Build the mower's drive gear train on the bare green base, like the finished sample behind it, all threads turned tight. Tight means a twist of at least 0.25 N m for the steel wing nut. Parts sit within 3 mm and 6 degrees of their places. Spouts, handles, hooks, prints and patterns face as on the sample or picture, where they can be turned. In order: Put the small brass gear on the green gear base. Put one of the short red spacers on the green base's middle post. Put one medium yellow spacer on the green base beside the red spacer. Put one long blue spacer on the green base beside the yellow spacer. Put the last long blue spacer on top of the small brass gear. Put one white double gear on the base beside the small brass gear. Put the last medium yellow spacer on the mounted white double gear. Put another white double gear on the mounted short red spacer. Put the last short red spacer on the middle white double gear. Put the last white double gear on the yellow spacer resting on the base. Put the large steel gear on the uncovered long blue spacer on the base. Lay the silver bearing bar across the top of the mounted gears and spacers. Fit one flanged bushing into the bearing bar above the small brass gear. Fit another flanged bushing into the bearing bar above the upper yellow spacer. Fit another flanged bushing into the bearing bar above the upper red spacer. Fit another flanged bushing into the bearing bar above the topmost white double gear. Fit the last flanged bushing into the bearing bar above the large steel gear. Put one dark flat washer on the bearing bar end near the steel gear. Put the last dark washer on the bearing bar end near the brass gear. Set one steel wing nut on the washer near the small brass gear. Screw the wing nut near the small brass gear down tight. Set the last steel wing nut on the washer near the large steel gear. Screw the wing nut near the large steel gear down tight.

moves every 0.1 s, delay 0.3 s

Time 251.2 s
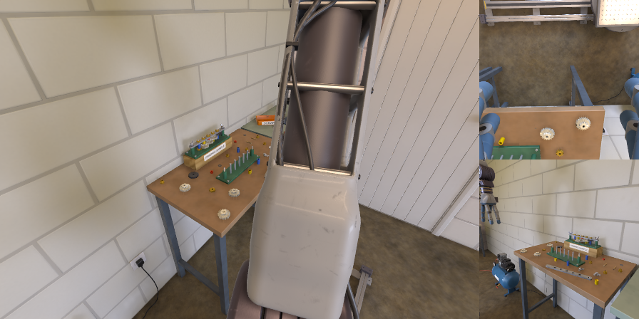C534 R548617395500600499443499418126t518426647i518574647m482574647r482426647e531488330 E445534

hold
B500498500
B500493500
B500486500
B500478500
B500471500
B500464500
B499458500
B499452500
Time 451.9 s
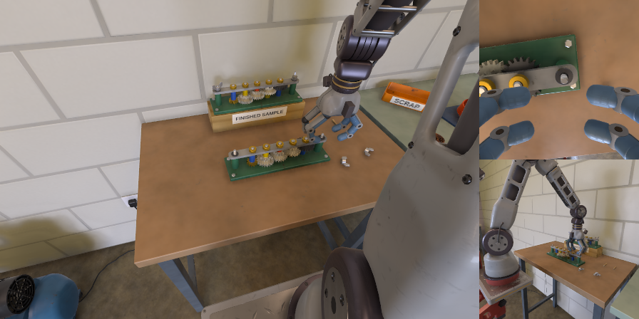C548 R565603363500600500600500505049t518468631i518532631m482532630r482468630e552473296 E485548

R532510495500553499500
R524519494500552499500
R514529493500552499500
R507534493500550500500
R502531494500539500500
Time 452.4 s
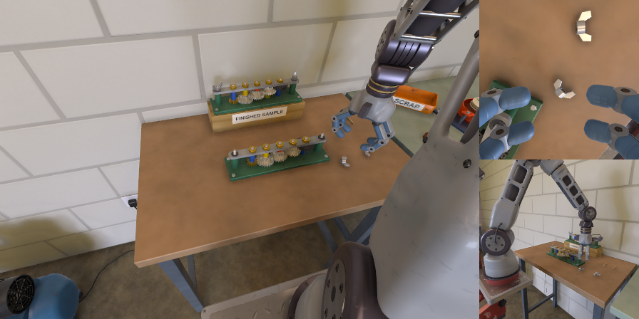C548 R584606361500600499563499422049t518468631i518532631m482532630r482468630e560475299 E485548

R501522496500527499500
R500510498500514499500
R500503500
R500500500
hold
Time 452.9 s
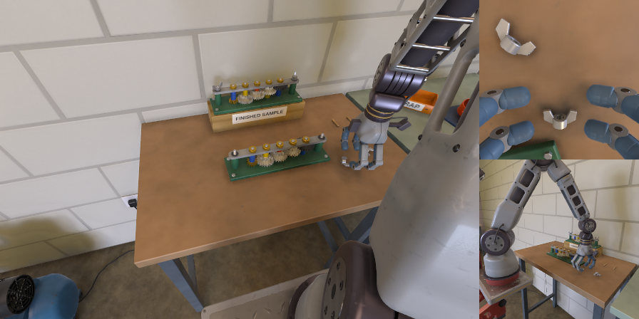C548 R587620358501600499499499400049t518468631i518532631m482532630r482468630e565480307 E485548

R500501500
R501505499
R501509499501500501500
R501511499
R501510500
R500508500
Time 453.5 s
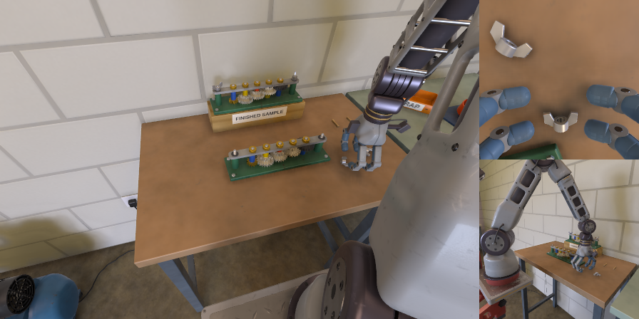C548 R587621358501600499497499400049t518468631i518532631m482532630r482468630e566481308 E485548

R500505500
hold
hold
Rt500502499i500498500m500499500r500502500
R500499500t500505499i500495500m500495500r500506500
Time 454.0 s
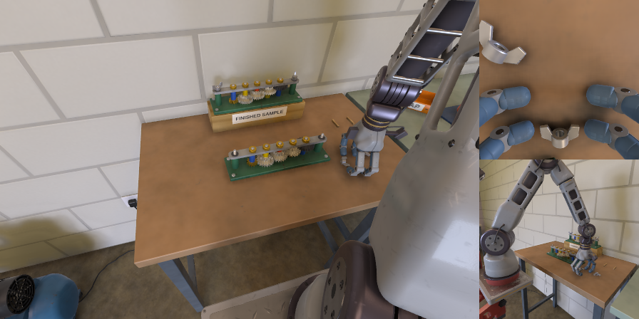C548 R587625358500600500497500400049t518468631i518532631m482532630r482468630e568483311 E485548

R500500500t500508500i500491500m500492500r500509500
Rt500510500i500489500m500489500r500511500
Rt500501500i500499500m500499500r500501500
Rt500501499i500498498m500496498r500503498
Rt500502498i500495497m500492496r500508496
Rt500504498i500492497m500491496r500510496
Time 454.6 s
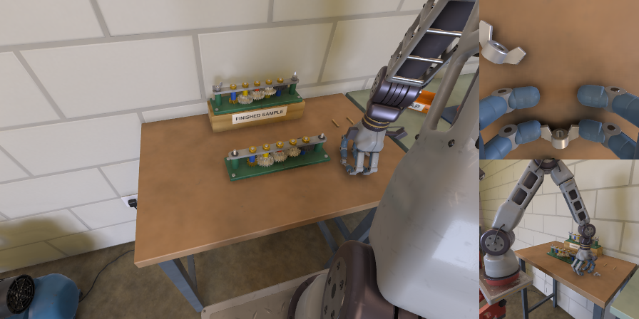C548 R587625358500600500497500400030t518477630i518523630m482525631r482475631e568483311 E485548

Ri500495498
Rr500508497
hold
hold
hold
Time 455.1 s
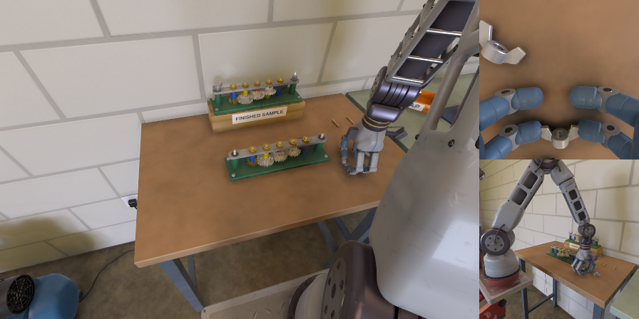C548 R587625358500600500497500400021t518480628i518517627m482525630r482476630e568483311 E485548

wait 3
R500499500
R500497500
R500488500
R500475500
R500456500
R499442501500498500500
R494441503500489497500
R488451506500477494500
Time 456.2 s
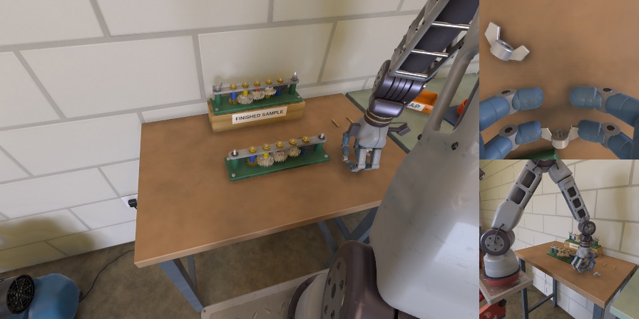C548 R587620358500600500497500400021t518480628i518517627m482525630r482476630e566480307 E485548

R482470509501465491500
R478487510503457490500
R473497510505453490500
R471497508507452491500
R469497506508452492500
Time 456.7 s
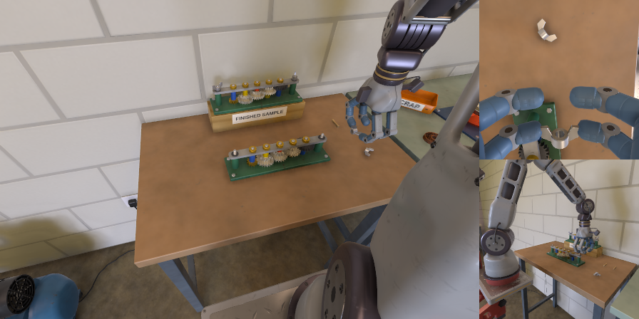C548 R583595361507600502527500404021t518480628i518517627m482525630r482476630e556472290 E485548

R469497504509453494500
R473497502509459496500
R478498501508467498500
R480498500507470499500
R481498499507472500500
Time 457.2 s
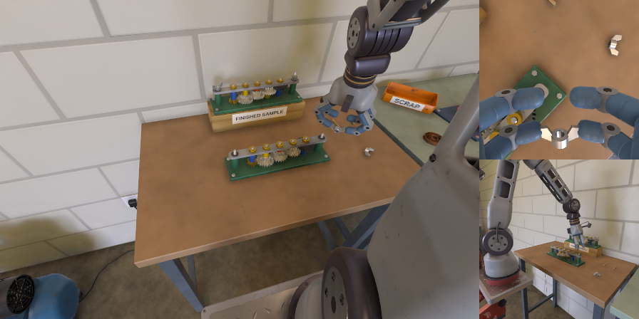C548 R568593365512596524590500457022t518480628i518517627m482524630r482476630e550469281 E485548

R483498498506475501500
R485499498506477501500
R485499497506477501500
R484498497506475502500
R483498496506473503500
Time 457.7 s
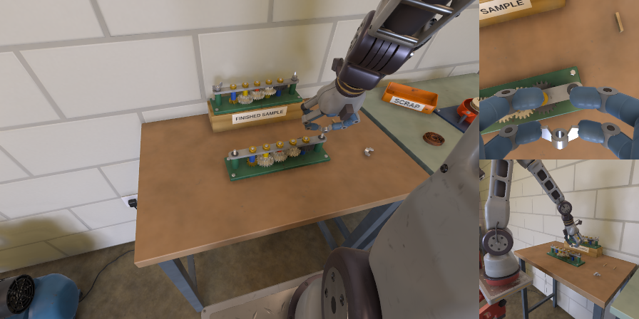C548 R557592365496592539600500509022t518480628i518517627m482524630r482476630e549467274 E485548

R483498496506472503500
R482498495506469504500
R479498493507462506500
R476497490508456508500
R476498489507452510500
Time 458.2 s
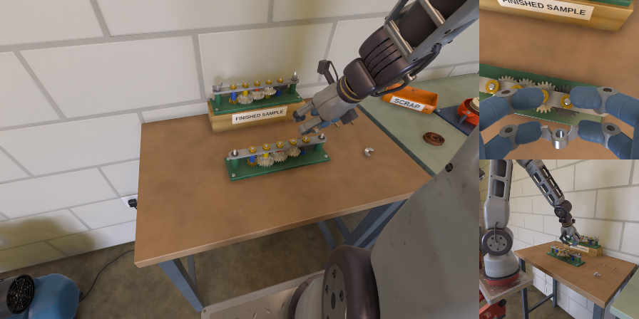C548 R548591363474587542586501551022t518480628i518517627m482524630r482476630e550467274 E485548

R478498489505451511500
R481498489502451512500
R482498488500451512500
R484499490498451512500
R485498491496451512500
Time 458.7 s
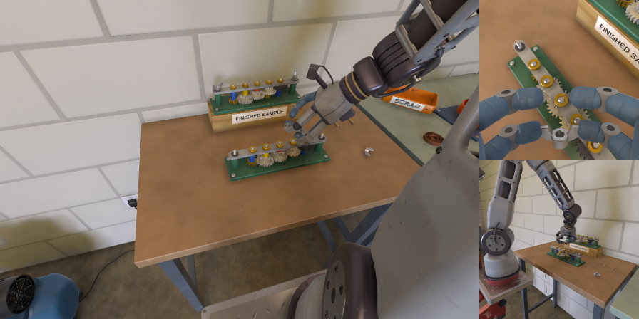C548 R535590358437576517527500596022t518480628i518517627m482524630r482476630e555471287 E485547

R487498493494452511500
R487499495493453509500
R487499497491455508500
R487499497491457506500
R488499499490459505500
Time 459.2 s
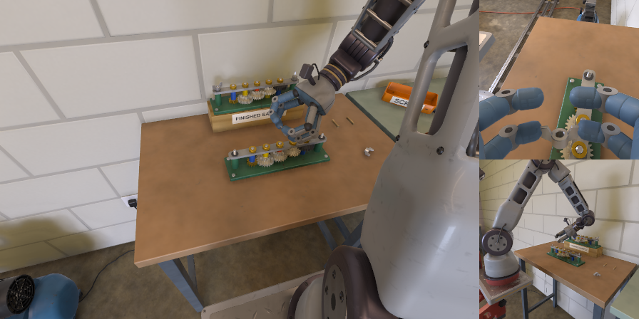C548 R527588351434560455444501583022t518480628i518517627m482524630r482476630e556482313 E485548

R488498500490460503500
R488499501490462502500
R488499501491463501500
R488500502491463499500
R488501500492466498500
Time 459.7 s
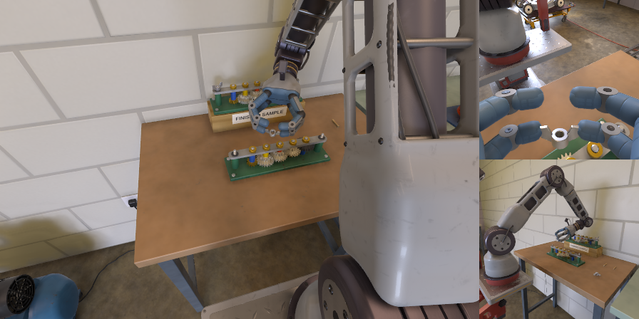C548 R523587348482544412402501520022t518480628i518517627m482524630r482476630e540497332 E485547

R493501499495480499500
R498500499499493500500
hold
hold
hold
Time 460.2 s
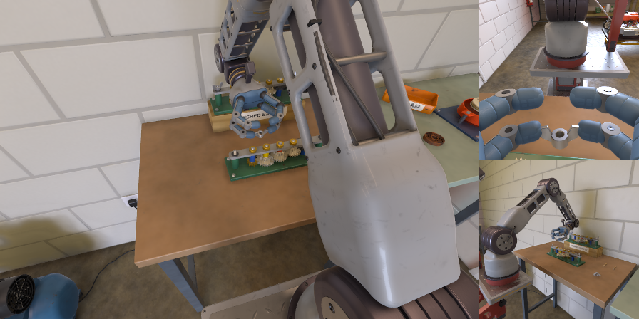C548 R519586349535531412407500463022t518480628i518517627m482524630r482476630e520505336 E485548

hold
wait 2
R498501500500495500500
R495501500500489500500
R490502501500480500500
R487502501500472499500
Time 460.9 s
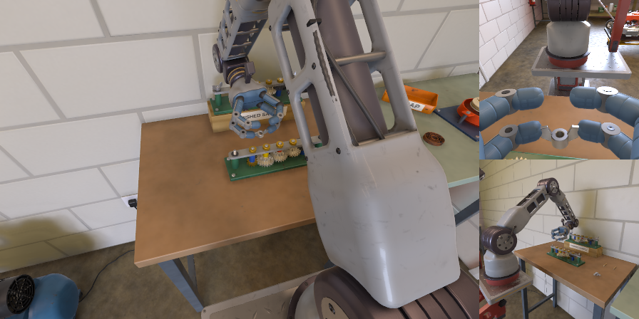C548 R519586349536531412407500462022t518480628i518517627m482524630r482476630e520505336 E485548

R484503501499467499500
R484503501499466498500
R484504502498465497500
R484506502497465495500
R484508502496467491500
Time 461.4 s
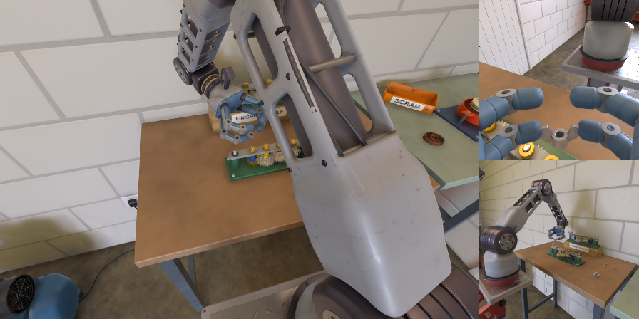C548 R515587350566531431428500431022t518480628i518517627m482524630r482476630e507505330 E485548

R484509502496468487500
R485512502497470485500
R487514500499474485500
R492514500500482488500
R496512500500489493500
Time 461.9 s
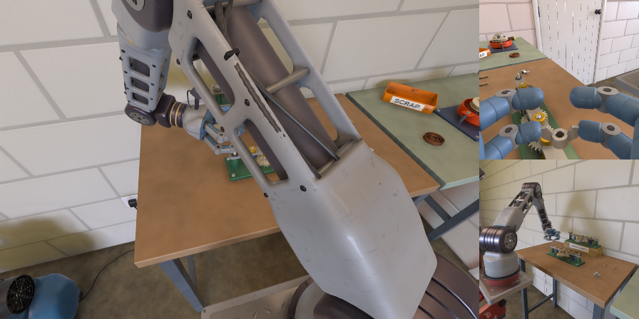C548 R507590353598514486486500401022t518480628i518517627m482524630r482476630e489507319 E485547

R499508500500495497500
hold
hold
hold
hold
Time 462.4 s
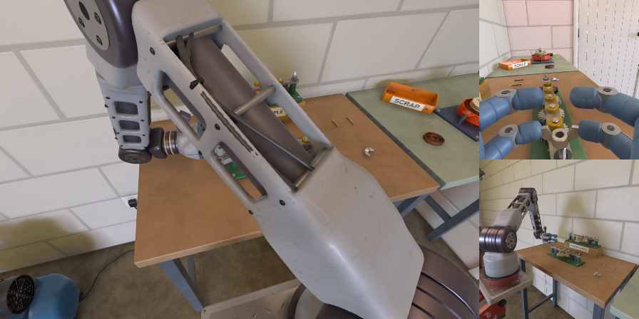C548 R504596353599499510510500400022t518480628i518517627m482524630r482476630e478514316 E485548

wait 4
R500502499500500502500
R500505499500500503500
R500507499
R500507500500500501500
R500504500
hold
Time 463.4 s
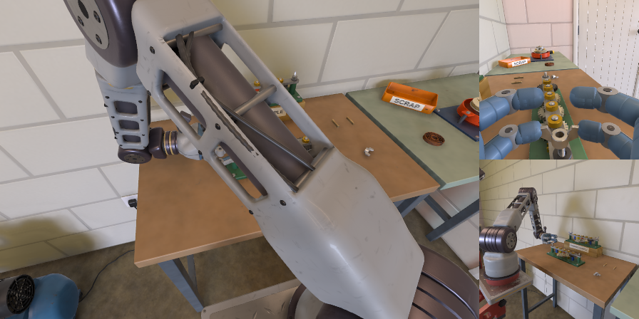C548 R504597353600502510510500400022t518480628i518517627m482524630r482476630e478514316 E485548

hold
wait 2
R500501500t500499500i500501500m500493497r500507497
R500502500t500495501i500506502m500498499r500502499
R500502500t500491502i500512503m500505500r500495500
Rt500490503i500513503m500507501r500492501
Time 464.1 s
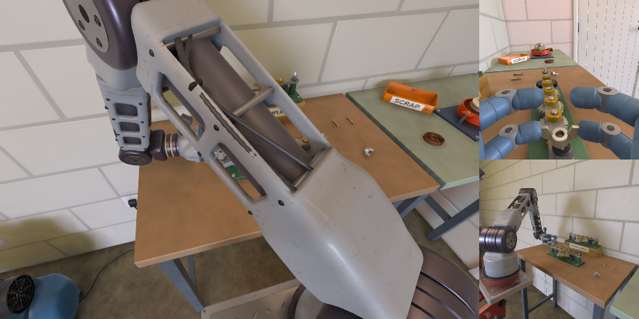C548 R504598353599502510510500400022t518480628i518517627m482525630r482476630e478515316 E485548

Rt500493502i500510502m500507501r500492501
R500500500500500501500i500505501m500504501r500496501
R500497500500501505500
R500494500499501511500
R500490500499502521500
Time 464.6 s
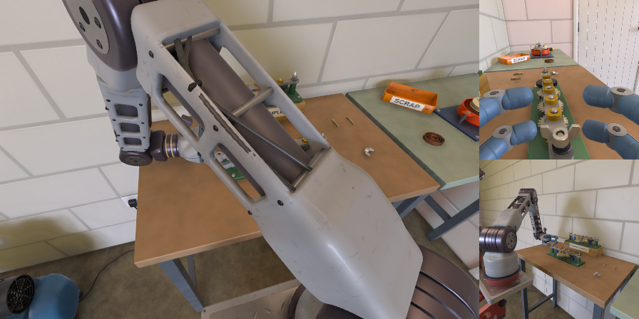C548 R504599353599503510510500400043t518470631i518529630m482530630r482470630e477515316 E485548

R500489500498503530500
R501491500498504535500
R500496500498504537500
R500500500498504538500
R501502500499504539500
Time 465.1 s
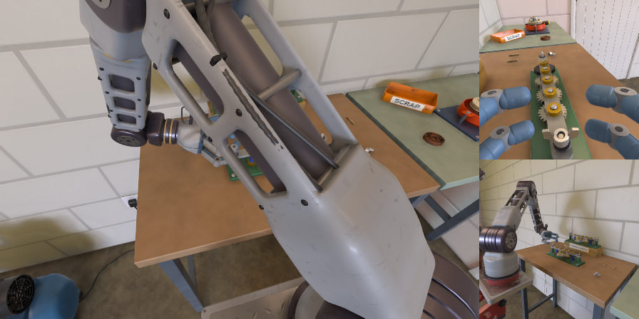C548 R504597353595530507507501400048t518468631i518532631m482532631r482468631e486502311 E485548

R501505500500504539500
R500506500500504539500
R500508500501504538500
R500508500502504536500
R500507500502503529500
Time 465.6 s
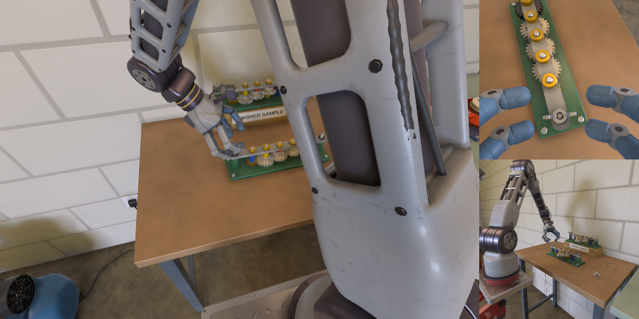C548 R503599352556583499499500400048t518468631i518532631m482532631r482468631e511481300 E485548

R500505501501502520500
R500502501501501510500
hold
R500500500500500501500
hold
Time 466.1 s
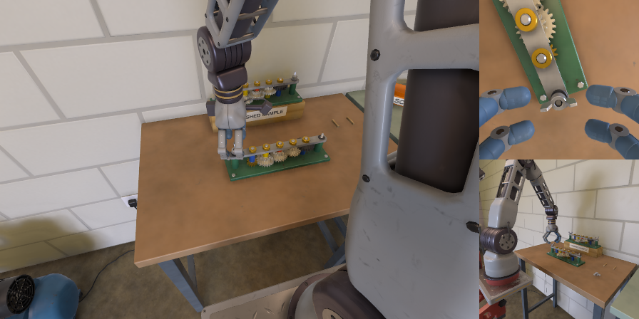C548 R501603352506600499494499400048t518468631i518532631m482532631r482468631e529473293 E485548

hold
R500503499500503500500t500501500i500498500m500498500r500502500
R500506499500505499500t500505499i500495500m500495500r500505500
R500507499t500508499i500491500m500491500r500508500
R500505500500501500500t500510500i500490500m500490500r500511500
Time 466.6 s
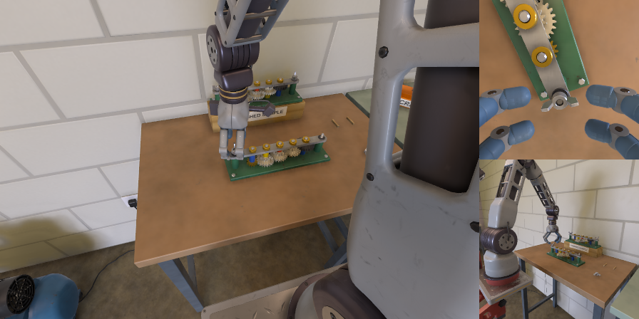C548 R501603352500600499493499400048t518468631i518532631m482532631r482468631e530473292 E485548

R500504500t500510500i500489500m500489500r500511500
R500504500t500509500i500489500m500489500r500512500
R500504500t500506500i500495500m500495500r500505500
R500504500t500506500i500495500m500495500r500506500
R500504500t500496500i500497499m500497499r500503499
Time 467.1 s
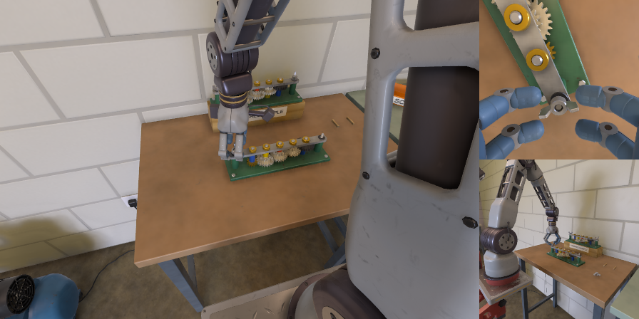C548 R501606352501600499488499401026t518479631i518521631m482521631r482479631e529474294 E485548

R500503500500504500500t500498498i500493497m500492497r500508497
R500502500500524500500t500501500i500498500m500498500r500502500
R500500500500546500500t500505501
R500500500500557500500t500501501i500501501m500501501r500499501
R500500500500560500500t500502498i500496498m500496498r500503498
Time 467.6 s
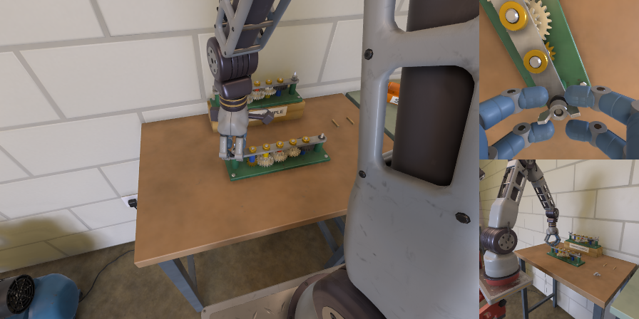C548 R501607352501600499488499401014t518483631i518513630m482513630r482487631e528474295 E485548

R500500500500560500500t500502499i500501500m500501500r500499500
R500500500500560500500t500502500i500502501m500501500
R500500500500560500500m500502501r500497501
R501500500500560500500i500502501
R501500500500560500500
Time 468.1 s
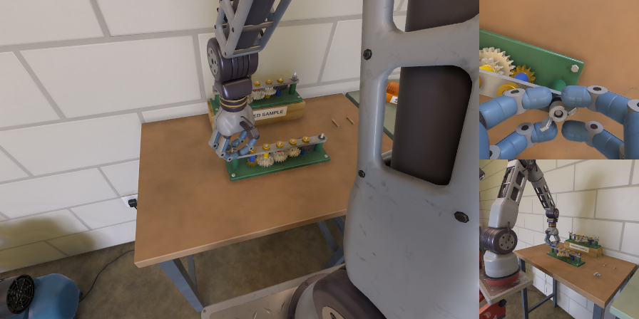C548 R501608352501600499412500453007t518487630i518510630m482510629r482490630e528474295 E485548

R500500500500561500500i500501501
R500500500500561500500
R500500500500560500500r500499501
R500500500500560500500
R500500500501560500500
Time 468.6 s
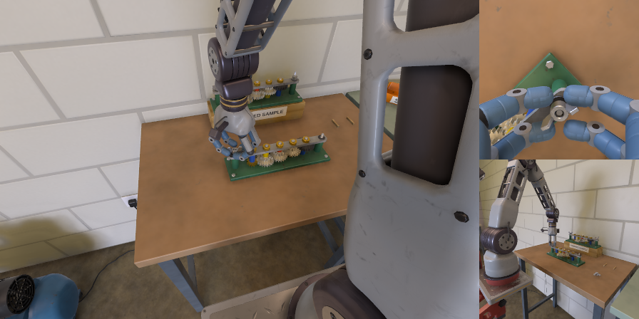C548 R501608352500600499416501555008t518488630i518512631m482511630r482488630e528474295 E485548

R500500500501560500500
R500500499500560500500
R500500500500560500500
R500500500500560500500i500499499
R500500500500560500500
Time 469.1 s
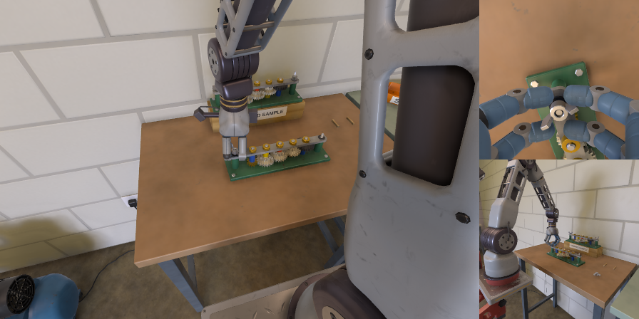C548 R501608352500600500497500600008t518488630i518512631m482511630r482488631e528474295 E485548

R500500500500560500500
R500500500500561500500r500500499
R500500500500561500500
R501500502500560500500r500501499
R503499503500560500500r500501500
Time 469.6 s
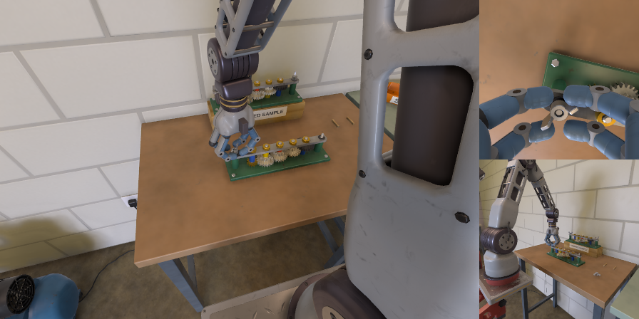C548 R501608352501600499591500541008t518488630i518512631m482511630r482488631e528474295 E485548

R504499504501560500500
R506499503501556500500
R505499502500536500500r500503499
R503499501499515500500
R500500500
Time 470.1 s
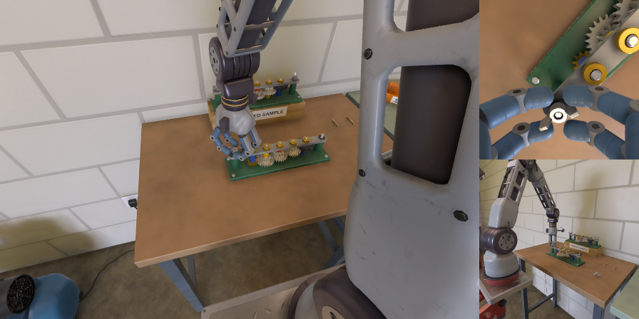C548 R502608353500600499579499439008t518488630i518512630m482511630r482486631e528475296 E485548

hold
R500499500500497500500r500503498
R497492498500488500500
R493486495501476500500
R494489496501459500500r500501500
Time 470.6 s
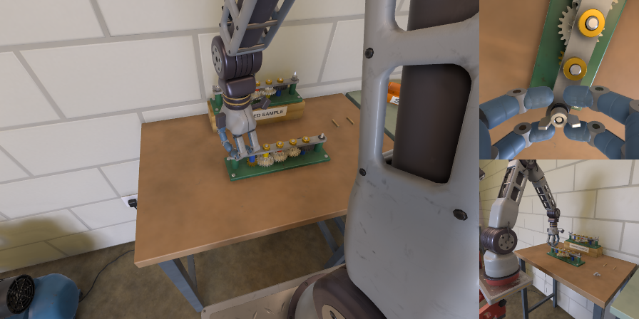C548 R503607353501600499555499417008t518488630i518512630m482512630r482488631e529475296 E485548

R498496499500446500500r500499501
R500500500499439500500r500498501
R500500500500438500500
R500500500500438500500
R500500500500438500500
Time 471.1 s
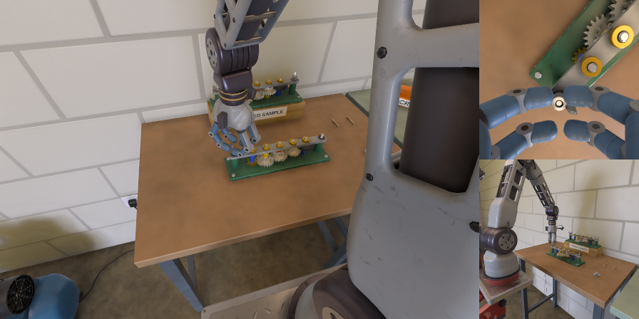C548 R501604352501600500585499448008t518488630i518512630m482512630r482490630e529473292 E485548

R500500500500438500500
R500500500500438500500
R500500500500438500500
R500500500500437500500
R500500500500437500500
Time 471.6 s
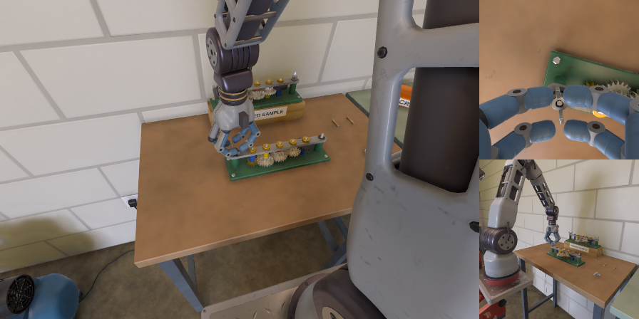C548 R501604352500600500579500562008t518488630i518512630m482512630r482488630e530473292 E485548

R500500500500438500500
R500500500500438500500
R500500500499438500500
R500500500500438500500
R500500501500438500500
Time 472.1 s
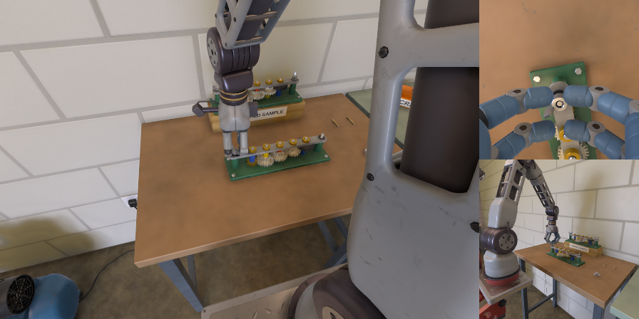C548 R501603352500600500490500599008t518488630i518512630m482512630r482488631e530473292 E485548

R501500500500438500500
R500501500500438499500
R500500500500438500500
R500500500500438500500
R500500500500438500500
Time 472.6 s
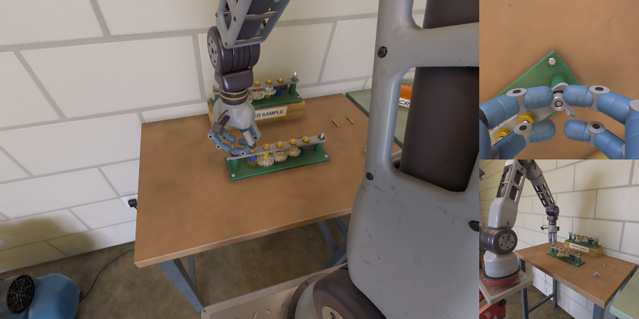C548 R501603352500600499403500525008t518488630i518512630m482512630r482488631e530473293 E485548

R500500500500437500500
R500500500500437500500
R500500500500438500500
R500500500500438500500
R500500500500442500500
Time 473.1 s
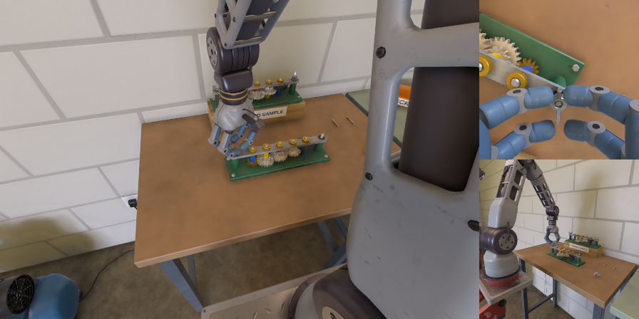C548 R501604352500600499435499424008t518488630i518512630m482512630r482488631e529473293 E485548

R500499500500463500500
R500500500500485500500
R500500500
hold
R500501500
